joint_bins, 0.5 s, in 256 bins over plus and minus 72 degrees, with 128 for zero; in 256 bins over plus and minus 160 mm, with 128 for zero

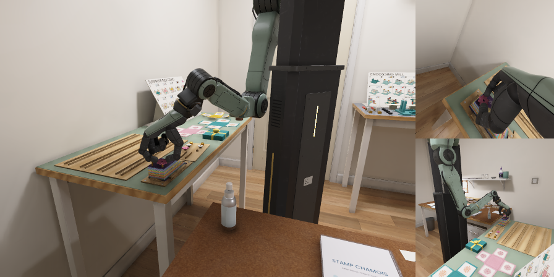R joints -114 11 103 -29 -90 47, -53 520 60, 0 0 -100, 50 87 0, 10, tips 22 35 129, 24 75 131, 8 54 76, -13 52 68. Torso joints 664. Base. Camera -705 721 342, 84 -46 -30, -49 -87 -1

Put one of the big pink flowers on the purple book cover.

128 127 125 128 131 130 0 128 128 128 128 128 128 128 128 128 128 128 128 128 128 128 128
